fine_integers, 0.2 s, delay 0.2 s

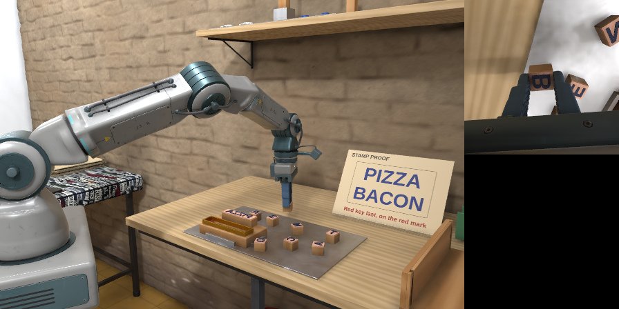R 722 142 62, 1 -3 -100, -67 -75 1, 27. Base. Camera 143 -803 433, 39 90 -20, 92 -40 -2
72197,14203,6219,29124,-11094,381,2693,0,0,0

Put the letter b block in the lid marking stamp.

67815,12615,9983,28397,-11976,5236,0,1,0,0
